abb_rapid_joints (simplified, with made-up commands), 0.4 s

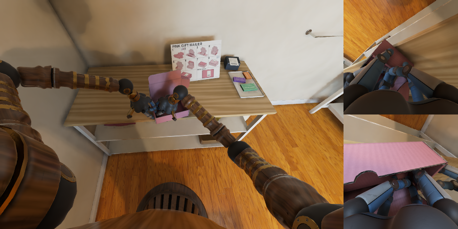R joints 15 35 -62 91 43 -78 -22, 664 169 832, 14 47 -87, 23 84 49, 0, tips 0 27 160, 34 14 189, -1 34 189, -32 4 190. L joints 57 91 -122 112 82 -41 -9, 621 239 857, 14 -29 -95, -40 86 -32, 0, tips 0 -32 153, 34 -8 190, -2 -36 189, -31 -8 189. Torso joints 375. Base. Head 8 55. Camera 109 13 1608, 57 8 -82, 14 -99 0
T_ROB_R: MoveAbsJ [14.5,35.5,-62.3,90.6,42.5,-78.4,-21.7], v10, fine, tool0;
T_ROB_R: g_MoveTo 0.0;
T_ROB_R: Set_thumb [0.0,26.6,159.7];
T_ROB_R: Set_index [34.1,14.3,189.4];
T_ROB_R: Set_middle [-1.5,34.5,188.6];
T_ROB_R: Set_ring [-32.3,3.9,190.0];
T_ROB_L: MoveAbsJ [56.9,91.2,-121.9,111.8,81.5,-41.5,-9.4], v10, fine, tool0;
T_ROB_L: g_MoveTo 0.0;
T_ROB_L: Set_thumb [0.0,-32.3,152.8];
T_ROB_L: Set_index [34.3,-8.4,189.8];
T_ROB_L: Set_middle [-1.6,-36.0,188.9];
T_ROB_L: Set_ring [-30.9,-8.4,188.9];
Set_torso [374.8];
Set_base [0.0,0.0,0.0];
Set_head [8.0,54.9];

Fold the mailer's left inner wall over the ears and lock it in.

T_ROB_R: MoveAbsJ [17.0,38.9,-62.8,88.7,47.3,-81.5,-26.4], v150, fine, tool0;
T_ROB_R: Set_thumb [0.0,29.0,158.6];
T_ROB_R: Set_index [72.5,29.1,188.6];
T_ROB_R: Set_middle [-1.5,32.9,188.6];
T_ROB_R: Set_ring [-32.1,4.0,190.0];
T_ROB_L: MoveAbsJ [56.2,92.5,-122.1,112.2,81.7,-41.4,-7.3], v20, fine, tool0;
T_ROB_L: Set_thumb [0.0,-29.6,155.5];
T_ROB_L: Set_index [30.6,-23.8,187.3];
T_ROB_L: Set_middle [-1.5,-18.7,183.3];
T_ROB_L: Set_ring [-39.8,-33.0,186.7];
Set_base [0.1,0.0,0.0];
Set_head [8.2,54.9];
